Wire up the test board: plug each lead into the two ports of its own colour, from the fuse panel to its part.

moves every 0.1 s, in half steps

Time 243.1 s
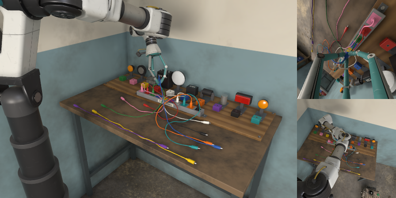C527 R514620536518588455562525574007t500491698i511506698m493504698e508536478

R501468503
R502476501
hold
hold
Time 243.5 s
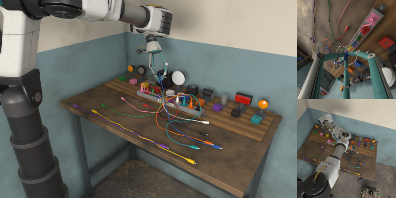C527 R515617536518588455562526574007t500491698i511507698m493503698e509534478

hold
Rt500511496i481489492m519491492
hold
hold
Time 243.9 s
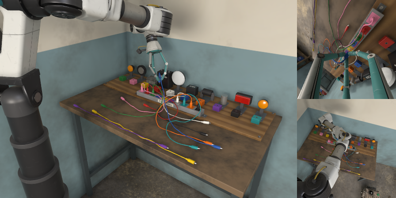C527 R515617536518588455562526574007t500491698i511506699m493503698e509534478

Ri481489491
hold
R497500497502500501500
R493522495507500503500t500510496i483490492m517492492
R492548494515500506500t500509497i483490493m517493493
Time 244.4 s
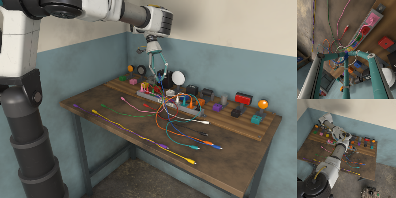C527 R514617537517588456562525574007t500491698i511506698m493503698e509534478

R491568492521500507500i484490493m516493493
R491576490527500509500i484491493
R495568491523500508500t500509497
R498558490t500511496i485491494m515492494
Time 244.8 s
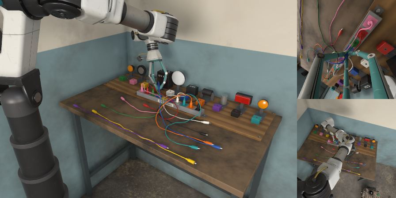C527 R513630536513594468561518577007t500490698i511506698m493503698e513539471

R501540494
R502528494504500502500
R502516494
R505510493
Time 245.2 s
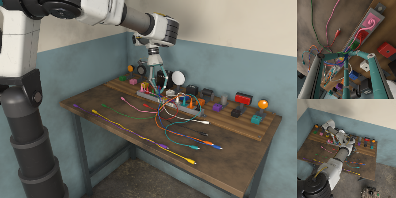C527 R514635536512594469561517578007t500491698i511506699m493504698e514541469

R502508496
R500506500
R496506498e497498507
R493506495t500512496i482490493m517491493
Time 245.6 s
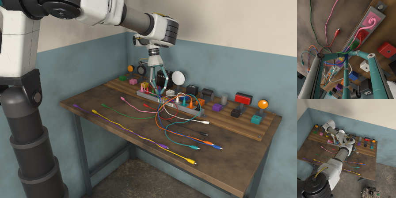C527 R514636536512595470561517578007t500491698i511506699m492503698e514541469

R497506492t500514495i480489491m520490491
R501506494t500516494i478488490m522488490
R501506498
R499508502
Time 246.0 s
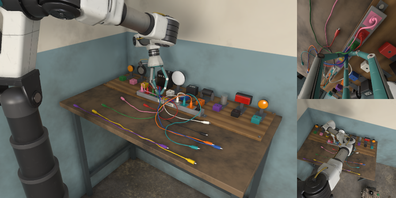C527 R514637535512595470561517578007t500491698i511506698m492503698e514541469

R496508500m522489490
R493508495
R496508494
R499508493
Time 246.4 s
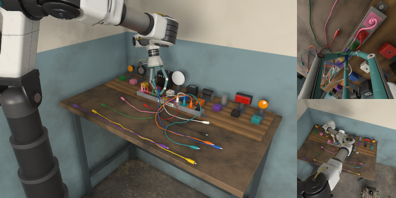C527 R514637535512595470561517578006t500491697i510507698m492503698e514541469

R500510496
hold
hold
hold
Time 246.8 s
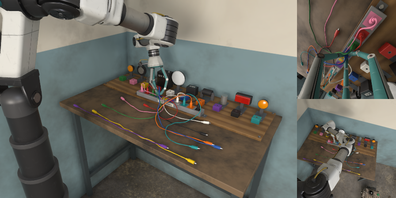C527 R514637535512595470561517578006t500491697i510507698m492503698e514541469

R496502498t500514495i481488492m520490491
R494498499t500506498i489493496m511496496
R494496499t500497501i499499500m499502500
R494494499502500501500t500493502i503501501m494505501
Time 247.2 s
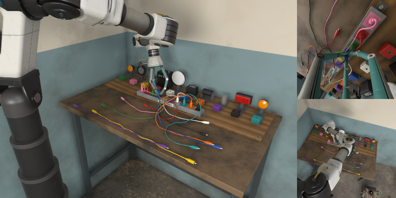C527 R514637536512595470561517578008t500490698i510507699m491503698e514541469

R494488498511500505500t500493502i504501501m494506501
R499482493522500510500t500496501
R502474490532500512500i501500500m499501500
R503470488538500514500t500501500m501499500
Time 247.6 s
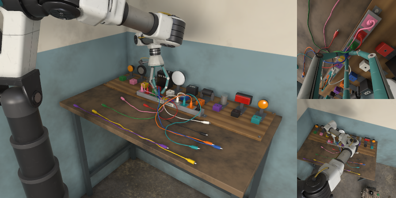C527 R514635536508598481560511579019t500484700i514508699m486508699e519540463

R501468487539500517500i499500500
R500466489537500516500
R499474491526500511500
R499482493515500506500
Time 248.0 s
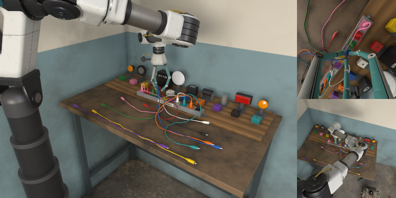C527 R514631536501600499560501580017t500485699i513508699m487508699e528537449

hold
hold
hold
hold
R498498499t500505500i496498500m504498500
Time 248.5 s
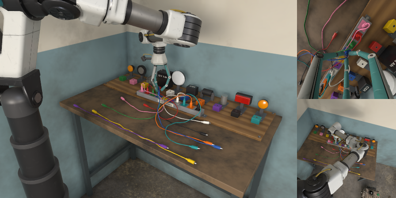C527 R514631536500600500560500580017t500485699i513508699m487507699e529536447

R499498502
Rt500505500i496497500m504498500
Rt500505500i496497500m504498500
Rt500505500i496497500m504498500
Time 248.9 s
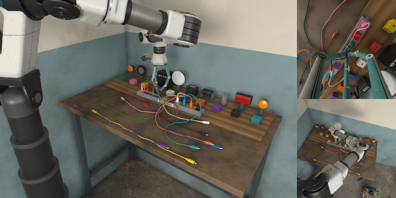C527 R514631536500600500560500580004t500492700i508504700m492505699e529536447

Rt500505500i496498500m504498500
Rt500499500i500500499m504497500
Rt500505498i494496498m505497498
R499498497t500510496i488493495m510494495
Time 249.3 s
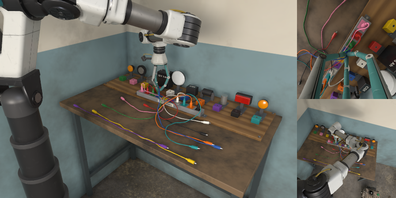C527 R514631536500600500560500580002t500493700i507504700m494503700e529536447

hold
hold
hold
R497498497t500509497i490494496
R498498495t500508497m508495497
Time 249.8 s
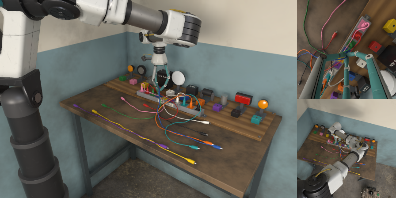C527 R514631536500600500560500580001t500494700i507504699m494503699e529536447

R498502495i491495497m507496497
R498504495t500507498
R498508495i492495497
R498512495i491494497
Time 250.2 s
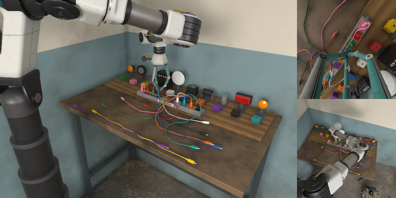C527 R514631536500600500560500580001t500494700i507504699m494504699e529536447

R498518495t500508497i490494496m508495497
R498522495t500509497i489493496m509494496
R498526495
R498526495t500508497i490493496
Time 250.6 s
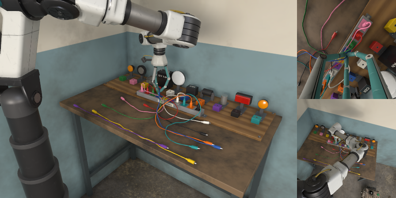C527 R514632535500600501560500580001t500494699i507504699m494503699e529537447

R498526495
R498530495
hold
hold
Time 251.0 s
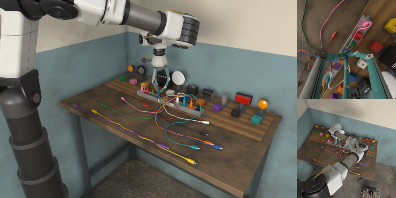C527 R514633535500600501560499580001t500494699i506504698m494503698e529537447

hold
R498522495
hold
hold
R498514495
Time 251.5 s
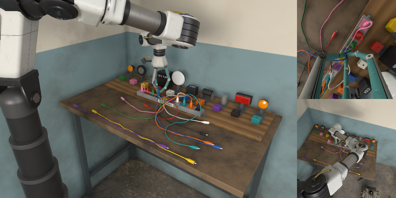C527 R514634535500600501560499580001t500494699i507504698m493502698e529537447

R497506497
R497500497
R496496498
R496492498
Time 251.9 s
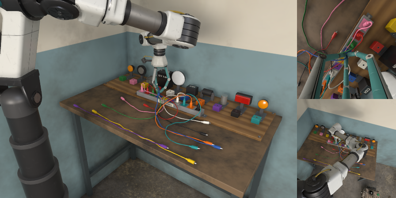C527 R514633535500600500559500580001t500494699i507504699m494502698e529537447

R496492498
R496492498
Rt500507498i491494497m508497498
Rt500506498i492495498m506498498
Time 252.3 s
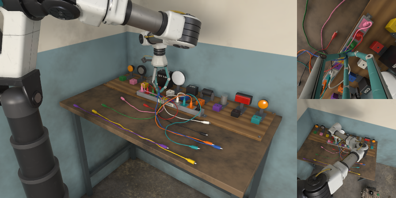C527 R514633535500600500560500580002t500494699i507505700m493502699e529537447

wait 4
R496496498t500505498i494496497m505498498
R494498499t500498499i500499498m499502499
R494496499t500490500i507503499m493506500
R494488499t500488500i510505500m491507500
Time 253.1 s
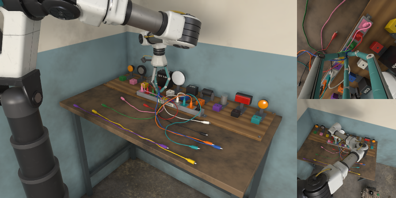C527 R514633535500600500560500580012t500487699i510506699m489506699e529537447

R493466497t500490501m492505501
R487440494m496502500e511474494
R462422492e512470492
R434414487502498501500e511470494
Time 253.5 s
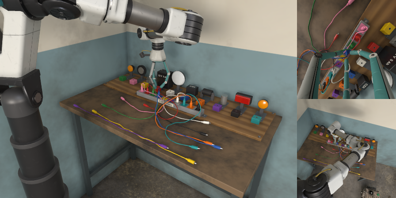C527 R511624535500600500560500580026t500481700i517510700m483510699e530534446

R402424484503492503500
R383438478507486505500
R369454476508482508500
R364466476509480508500
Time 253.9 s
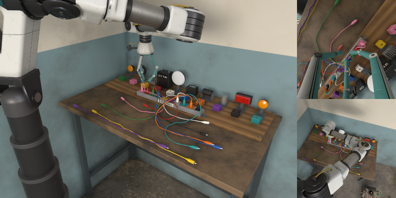C527 R493615532497600504554498584026t500480700i517510700m483510699e531532446

R360476477508482508500
R358484476508482508500
R358490476508484506500e483520525
R358494476508484506500e481522529
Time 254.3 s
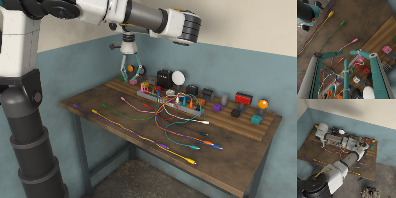C527 R471613529493599508546496589026t500480700i517510700m483510699e529535448

R358498476508484506500
R358504476506484507500
R358508476506484507500
R358512476506484507500
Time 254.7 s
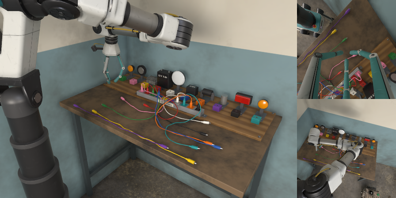C527 R452613526490599510539494592026t500480700i517510700m483510699e524540455

R360516477508484506500
R362522477508482506500
R362532476509482508500e446550535
R366540477509480508500
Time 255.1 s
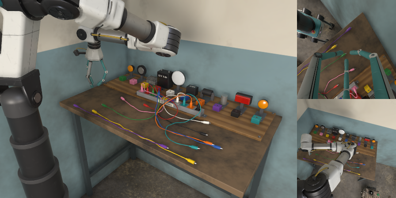C527 R430617523486598513530492595026t500480700i517510700m483510699e515548462

R377554477511478509500
R393564480511476509500
R418574484511478509500
R442576488510482507500
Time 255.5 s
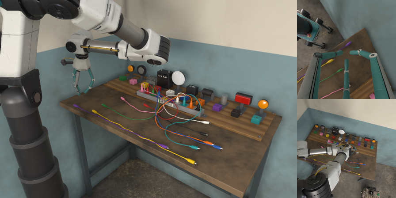C527 R411627520479596517518487597026t500480700i517510700m483510699e507557465

R466572492
R483562495
R491542496
hold
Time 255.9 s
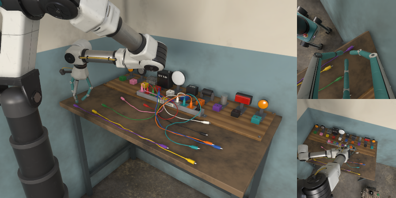C527 R408637520477596518515485598026t500480700i517510700m483510699e504562462

hold
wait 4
R500498500
hold
hold
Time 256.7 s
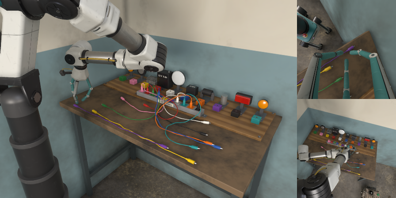C527 R408637520477596518515485598026t500480700i517510700m483510699e504563462

R488510508501500503500t500501500i499500500
R478522516502498505500t500511497i487492496m513493496e488506508
R471532522t500503500i498499500m502499500e481510509
R469536521502498505500t500507498i492495498m508495498e479512508
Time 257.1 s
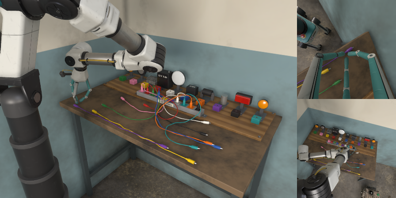C527 R405640522475595519515485598010t500488698i509505698m491506697e502564463

R475534518t500497501i504502502m496502502
R482530512t500498501
R489522506502500501500
R492516503
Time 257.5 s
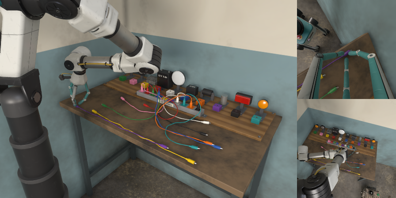C527 R402645524473594519514484598017t500485700i513507699m487507699e499566464

R496516498
R498516499
R496512500
R493510501
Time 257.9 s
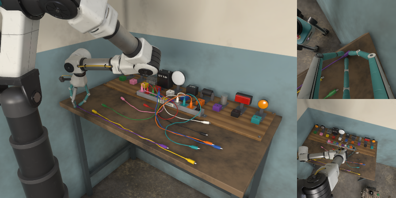C527 R402647525473594520515484598017t500485700i513507699m487508699e498567463

R490508502
R489508504
Ri503502502
R493508501i504503503
